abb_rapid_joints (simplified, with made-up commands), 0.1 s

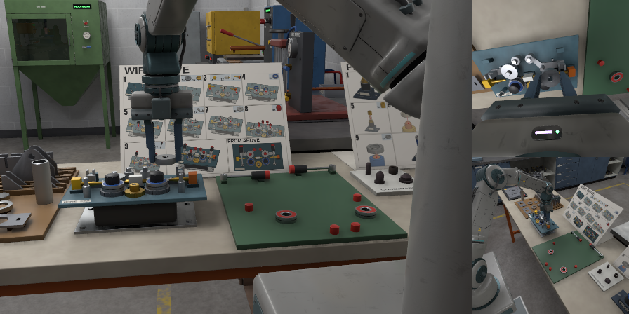R joints -50 47 -33 80 27 62 18, 578 303 123, -1 0 -100, -9 -100 1, 38. Torso joints 540. Base. Camera -304 320 358, 95 -17 -27, -17 -98 -1
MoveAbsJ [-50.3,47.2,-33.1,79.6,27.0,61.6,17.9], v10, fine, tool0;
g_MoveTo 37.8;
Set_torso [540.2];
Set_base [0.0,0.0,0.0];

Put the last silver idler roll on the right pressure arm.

MoveAbsJ [-49.7,49.4,-32.0,75.8,26.7,62.2,16.8], v200, fine, tool0;
g_MoveTo 29.8;
